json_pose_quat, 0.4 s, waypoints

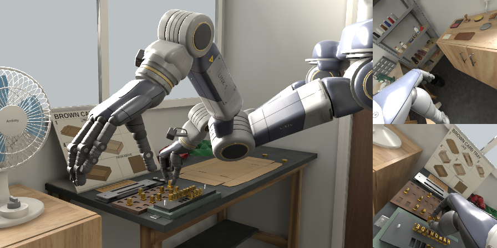R 549 -116 78, 2 -1 -100, 83 -56 2, 0, tips 15 35 124, 17 56 125, 6 44 67, -10 40 59, -21 39 53. L 522 457 263, 0 0 -100, -77 -64 0, 96, tips 15 12 123, 21 -106 124, 4 -106 125, -13 -107 122, -28 -104 102. Base. Camera 337 976 406, 15 -98 -13, -99 -15 1
{"right": {"position": [0.549, -0.116, 0.078], "rotation": [0.009, 0.882, 0.471, 0.005], "gripper": 0.000, "thumb": [0.015, 0.035, 0.124], "index": [0.017, 0.056, 0.125], "middle": [0.006, 0.044, 0.067], "ring": [-0.010, 0.040, 0.059], "little": [-0.021, 0.039, 0.053]}, "left": {"position": [0.522, 0.457, 0.263], "rotation": [0.001, -0.906, 0.423, 0.001], "gripper": 0.096, "thumb": [0.015, 0.012, 0.123], "index": [0.021, -0.106, 0.124], "middle": [0.004, -0.106, 0.125], "ring": [-0.013, -0.107, 0.122], "little": [-0.028, -0.104, 0.102]}, "base": [0.000, 0.000, 0.000]}

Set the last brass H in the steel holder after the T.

{"right": {"position": [0.495, -0.102, 0.074], "rotation": [0.007, 0.886, 0.463, 0.003], "thumb": [0.016, 0.046, 0.120], "index": [0.018, 0.046, 0.122], "middle": [0.006, 0.045, 0.064], "ring": [-0.010, 0.041, 0.057], "little": [-0.021, 0.041, 0.052]}}
